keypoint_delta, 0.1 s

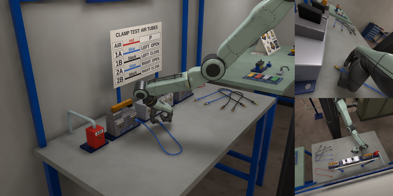R 57 672 1284, -5 99 14, 93 0 36, 11, tips 22 35 129, 23 78 131, 8 52 90, -13 48 79. Base. Camera 689, -1 38 92, 100 2 0

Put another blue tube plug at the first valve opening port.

R502514501505499502497499498t500499500i500500500m500500500r500500500 B500500500
